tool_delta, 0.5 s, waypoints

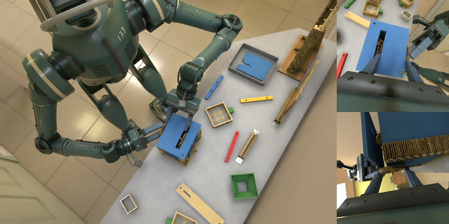R -135 915 278, 89 12 44, -6 99 -15, 61. L -68 878 288, -30 77 -56, -89 -1 46, 67. Base. Camera 1045, -11 93 35, 99 11 0

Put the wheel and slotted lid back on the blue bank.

R500501500500500500494 L502499497500496501499 B500500500
